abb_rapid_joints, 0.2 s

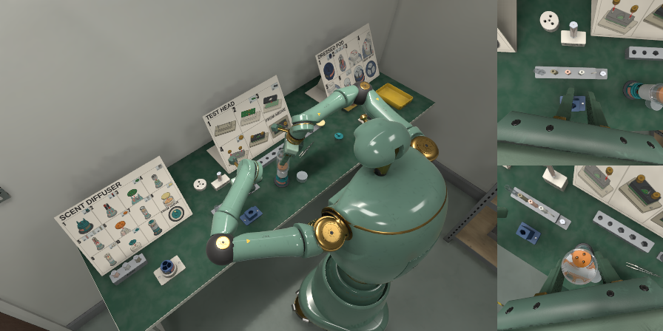R joints 112 12 -91 102 -118 91 21, 464 55 1024, 22 22 -95, 69 -73 -1, 53. L joints 124 66 -108 128 -121 88 26, 465 263 1004, 34 -7 -94, -21 -98 0, 24. Torso joints 276. Base. Camera -145 656 2090, 50 -35 -79, -63 -78 -6
T_ROB_R: MoveAbsJ [112.0,12.4,-90.5,102.0,-118.3,91.3,20.7], vmax, fine, tool0;
T_ROB_R: g_MoveTo 53.3;
T_ROB_L: MoveAbsJ [124.3,65.8,-108.5,128.1,-121.5,87.5,25.7], vmax, fine, tool0;
T_ROB_L: g_MoveTo 23.8;
Set_torso [275.8];
Set_base [0.0,0.0,0.0];

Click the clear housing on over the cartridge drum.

T_ROB_R: MoveAbsJ [110.0,12.4,-91.9,102.6,-120.1,89.7,22.1], vmax, fine, tool0;
T_ROB_R: g_MoveTo 33.8;
Set_base [0.0,-0.1,0.0];
